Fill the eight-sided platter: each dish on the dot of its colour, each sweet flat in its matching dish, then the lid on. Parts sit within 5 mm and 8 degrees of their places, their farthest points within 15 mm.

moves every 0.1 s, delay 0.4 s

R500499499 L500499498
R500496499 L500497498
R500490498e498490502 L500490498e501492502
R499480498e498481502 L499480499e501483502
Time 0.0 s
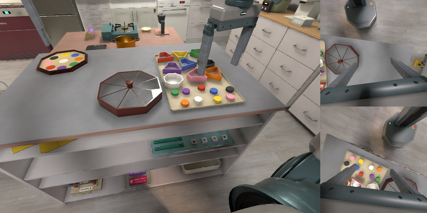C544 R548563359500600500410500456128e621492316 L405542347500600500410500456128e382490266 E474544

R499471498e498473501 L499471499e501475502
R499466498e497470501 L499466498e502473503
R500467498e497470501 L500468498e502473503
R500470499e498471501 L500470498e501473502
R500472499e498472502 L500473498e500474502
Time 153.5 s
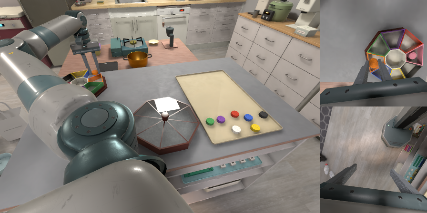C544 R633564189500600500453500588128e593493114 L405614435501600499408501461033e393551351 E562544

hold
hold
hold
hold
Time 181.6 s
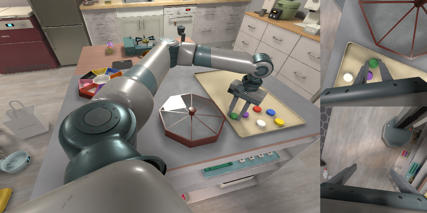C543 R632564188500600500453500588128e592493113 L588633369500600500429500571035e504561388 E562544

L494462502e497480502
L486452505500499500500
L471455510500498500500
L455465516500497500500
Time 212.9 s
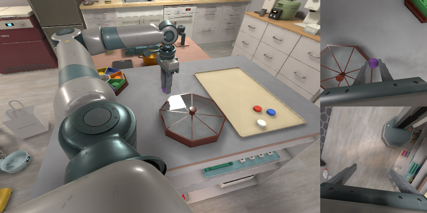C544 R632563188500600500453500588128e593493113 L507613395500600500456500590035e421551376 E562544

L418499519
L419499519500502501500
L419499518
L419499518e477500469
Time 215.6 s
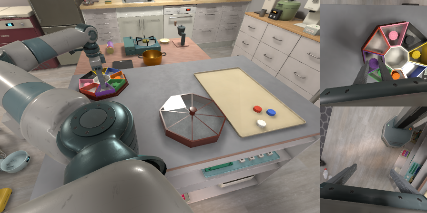C543 R633564189500600500453500588128e593493114 L422621415500600499461500592035e384553339 E562544

L499512499e499506498
L499508499501500500500e499506498
hold
hold
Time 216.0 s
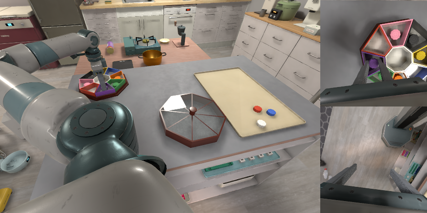C543 R633564189500600500453500588128e593493114 L422627415500600499461501592035e385554339 E562544

hold
hold
L500499499500500500505
hold
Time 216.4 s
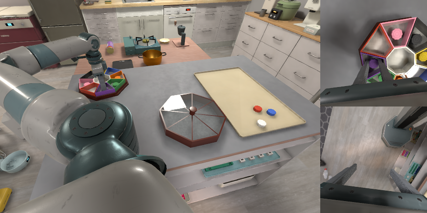C543 R633563189500600500453500588128e593493114 L422630415500600500461500592035e384556339 E562544

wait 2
L499497499
L499489499
L500477499
L503461498
L508450496e501489501
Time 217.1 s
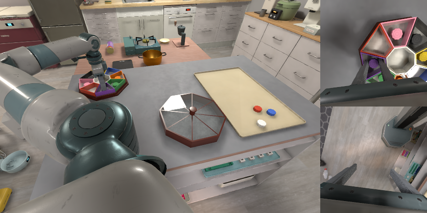C543 R633563189500600500453500588128e593493114 L422630415500600500461500592040e384556339 E562544

L521451492500501500500
L537460488500502500505
L555475482500504500500
L569487478500505500500
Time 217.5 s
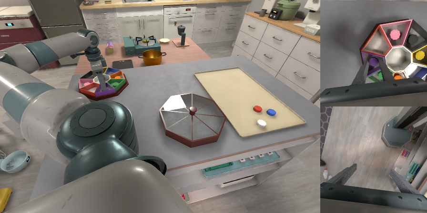C543 R633563189500600500453500588128e593493114 L422624415500600500461500592040e384554339 E562544

L578495475499507500500e519502528
L582498474499508499500
L583499473499509499500
L583499473500510499500
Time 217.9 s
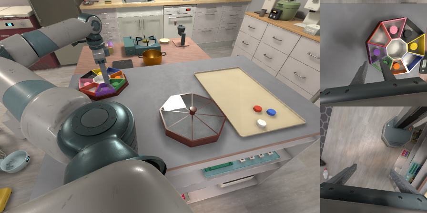C543 R633563189500600500453500588128e593493114 L432610412500600501463499593045e386550341 E562544

L583499472500510499500
L584499472500510499500e547504546
L584499473499509499500
L583499473499509499500
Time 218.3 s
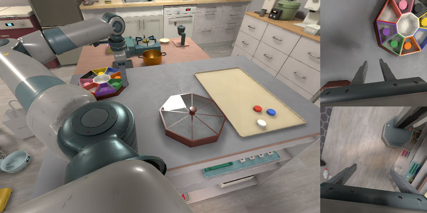C543 R633563189500600500453500588128e593493114 L458609405500600500471500596045e393550352 E562544

L583499473499509500500
L583499473500509500500
L583499473500510499500
L583499473500510499500
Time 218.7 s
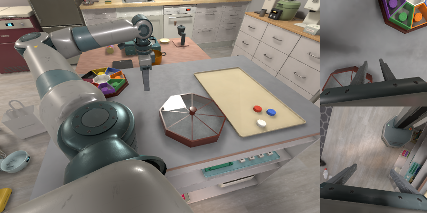C543 R633563189500600500453500588128e593493114 L486609396500600500482499598045e407551366 E562544

L583499473500510499500
L583499473500509499500e586503524
L583499473500509499500e588502518
L583499473500509499500e588501512
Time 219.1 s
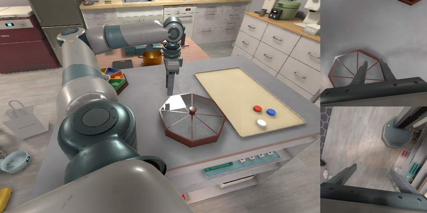C544 R633563189500600500453500588128e593493113 L514609388499600500492500600045e430552381 E562544

L582499473500510499500e590502505
L582499473500509499500e590501499
L583498473500509499500e589500493
L583499473500509499500e586499488
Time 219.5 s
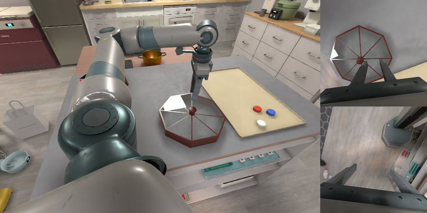C544 R632564188500600500453500588128e593493113 L538610381499600500502500600045e458554390 E562544

L583499473500509499500
L582500474501508499500
L578504475501507499500
L571511478501505499500
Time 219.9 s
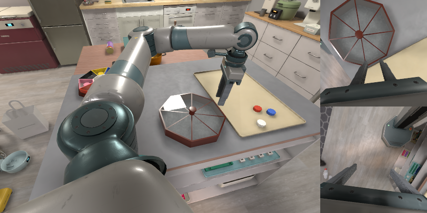C544 R632563188500600500453500588128e592493113 L569609371499600499514501599045e487554391 E562544

L557525482
L542537487
L525541493500501499500
L512536497
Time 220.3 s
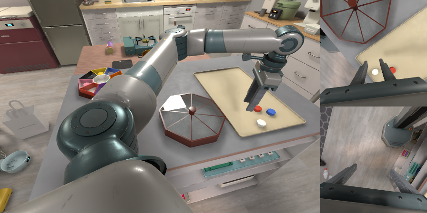C543 R632563188500600500453500588128e592493113 L596609363499600500523501597045e515553384 E562544

L504523499e503511497
L500511501e501505499
hold
hold
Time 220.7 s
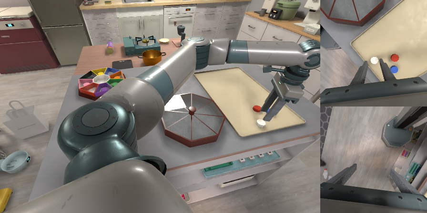C543 R632563188500600500453500588128e592493113 L611617358499600500526501597045e530558377 E562544

hold
hold
hold
hold
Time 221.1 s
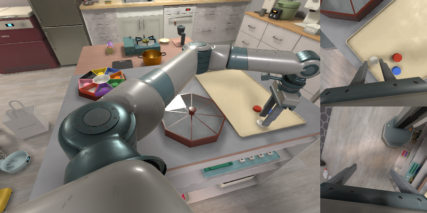C543 R632563188500600500453500588128e592493113 L614625357500600500526500596045e531561376 E562544

L498500501
hold
hold
L498499500
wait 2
L499504500
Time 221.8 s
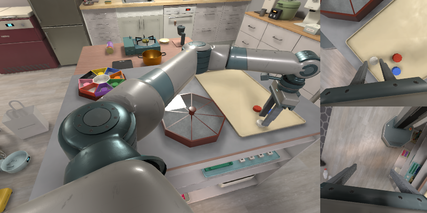C543 R632563188500600500453500588128e592493113 L614626358500600500526500596045e530561377 E562544

L499509500
L499513500
L499514500
L499512500
L499510500
hold
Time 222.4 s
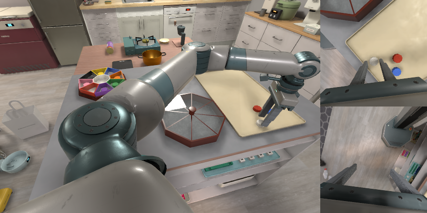C543 R632563188500600500453500588128e592493113 L613627358500600500526500596045e530562377 E562544

hold
hold
L499499500500500499497
hold
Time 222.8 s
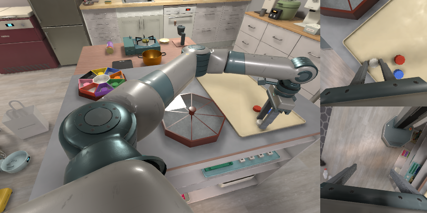C543 R632563188500600500453500588128e592493113 L613631358500600500526500596045e530564376 E562544

hold
hold
hold
L499499500500500500497
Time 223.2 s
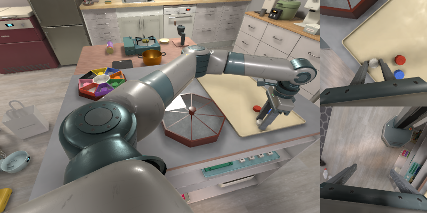C543 R632563188500600500453500588128e592493113 L614632358500600500526500596045e530565376 E562544

hold
L499499500500500500497
hold
L499499500500500500497
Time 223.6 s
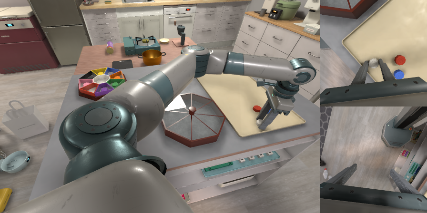C543 R632563188500600500453500588128e592493113 L614632358500600500526500596039e530565377 E562544

hold
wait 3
L499489500
L498478500
L494460502e499477503
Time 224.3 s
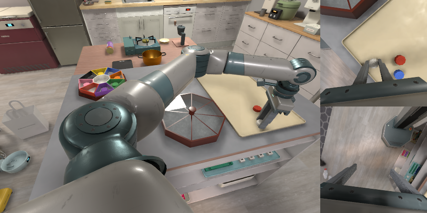C543 R632563188500600500453500588128e592493113 L614632358500600500526500596035e530565376 E562544

L488449504e493473506
L477446509
L464452513
L448467520
L436480525500501500500
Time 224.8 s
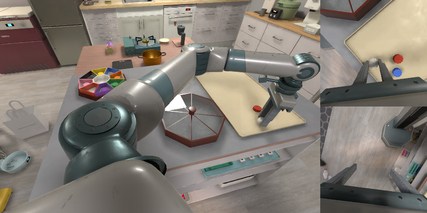C543 R632563188500600500453500588128e592493113 L613626358500600500526500596035e530562377 E562544

L427491529
L421496531500502501500e426499523
L419498531e422499519
L418499531500502501500e419499514
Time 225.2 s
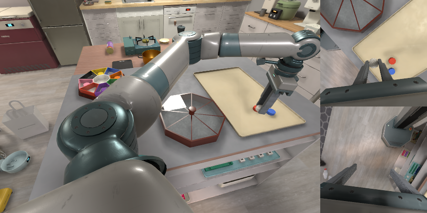C543 R632563188500600500453500588128e592493113 L606612361501600500526500596035e521554382 E562544

L418500531e418500509
L418500531500502501500
L418500531
L418499531
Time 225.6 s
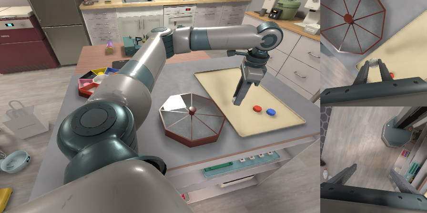C544 R632563188500600500453500588128e592493113 L582608370501600500528499596035e496553390 E562544

L418499531499501501500
L418499531500502501500
L418499531
L418499531500502501500
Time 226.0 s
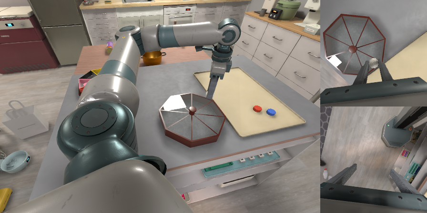C544 R632563188500600500453500588128e592493113 L556608380501600501530499596035e468553391 E562544

L419499531
L419499531500501500500
L419499531500501500500e440497466
L419498531500502500500e446498465
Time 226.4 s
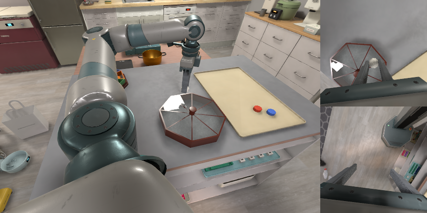C544 R632563188500600500453500588128e593493113 L526608392500600500532500595035e441553386 E562544

L419498531e451501465
L419499530501502501500e458501467
L418499530
L418499530501501501500
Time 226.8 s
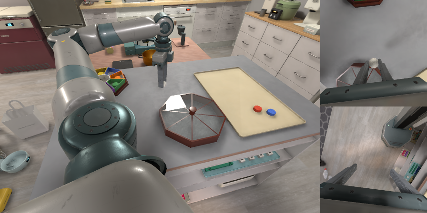C544 R632563188500600500453500588128e593493113 L503609401501600500533500594035e419551375 E562544

L418499531501501501500
L419499531
L419499531501502501500e484500483
L419499531e487501485
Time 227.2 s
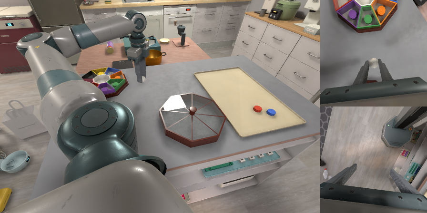C543 R633563189500600500453500588128e593493113 L476608412501600499535500594035e404551364 E562544

L420500530e492500491
L424503528e496500496
L435512524
L450523518
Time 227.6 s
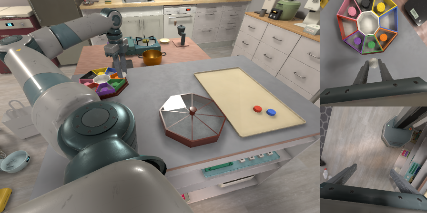C543 R633563189500600500453500588128e593493113 L449609422500600500536500593035e396550355 E562544

L468529512
L483529506
L493520502
L498510500
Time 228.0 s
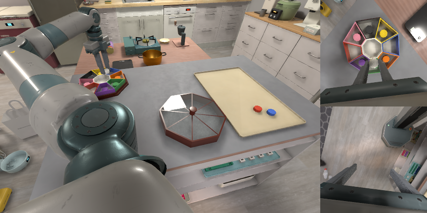C543 R633563189500600500453500588128e593493114 L421610433501600499537500593035e394551353 E562544

L500502499500500500500
hold
hold
hold
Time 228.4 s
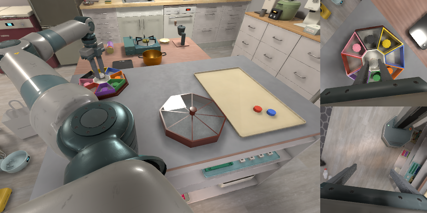C544 R633563189500600500453500588128e593493113 L413619436500600500537500593035e394552353 E562544

L500504499
L500509499500501500500
L500514499
L499517499
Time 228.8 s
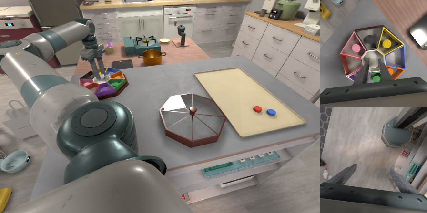C543 R633563189500600500453500588128e593493114 L413620436500600500537500593035e394552353 E562544

L499517499501500500500
L499515498
L500511498
L500507498
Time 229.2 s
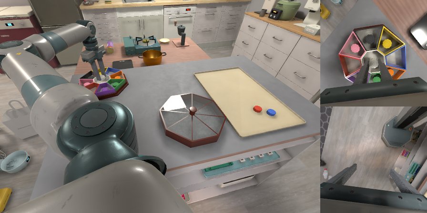C543 R633563189500600500453500588128e593493114 L413623436500600499538500593035e395553354 E562544

L500504499
hold
hold
hold
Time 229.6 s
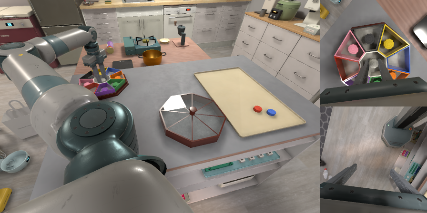C544 R633563189500600500453500588128e593493113 L413628436500600500538500593035e394554353 E562544

L499500499500500500505
hold
hold
hold
L500496499
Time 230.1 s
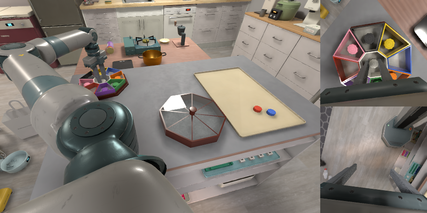C543 R633563189500600500453500588128e593493114 L413630436500600500538500593035e395554354 E562544

L500488499
L500478498
L503464497e499494498
L508455496e500493500
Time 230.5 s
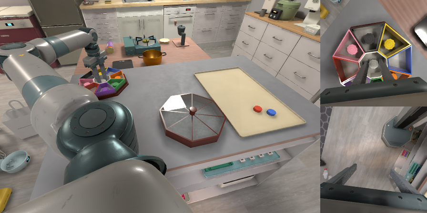C544 R633563189500600500453500588128e593493113 L413630436500600500538500593040e395554353 E562544

L521458493
L535469488500500500505
L554483483
L568492479500499500500
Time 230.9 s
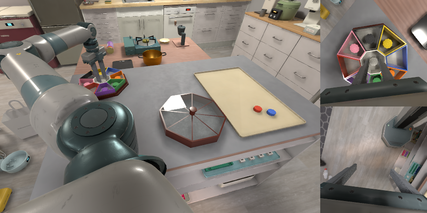C544 R633563189500600500453500588128e593493113 L413622436500600500538500593040e394553353 E562544

L578496477
L582498476499498499500e516504518
L583499475
L583499475
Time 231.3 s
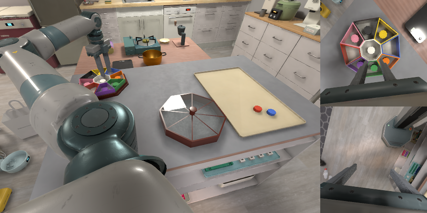C543 R633563189500600500453500588128e593493114 L426613433500600501538500593045e395551353 E562544

L583499475500499499500
L584498475500498499500
L584499475
L584499475
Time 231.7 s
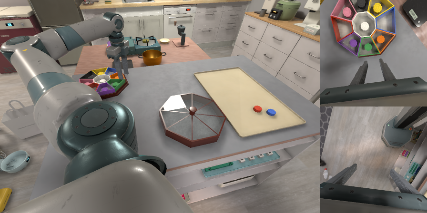C543 R633563189500600500453500588128e593493114 L453613426500600500536500593045e399551358 E562544

L583499475499499500500
L583499475
L583499475500498499500
L583499474500498499500
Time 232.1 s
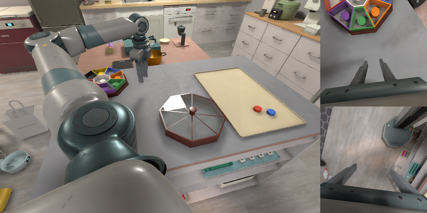C543 R633563189500600500453500588128e593493113 L480613418500600501534500594045e409551368 E562544

L583498475
Re501500502 L583499475e572503525
L583499475500499499500
L583499475500498500500
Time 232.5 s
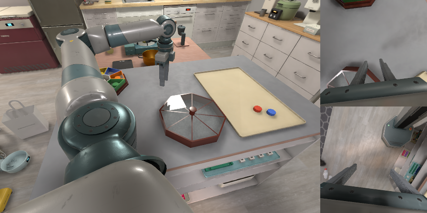C544 R633563188500600500453500588128e593493113 L508613410500600500533500594045e426552379 E562544

L582498475
L583498476
L583498476500499499500
L583499475500498499500e582499498
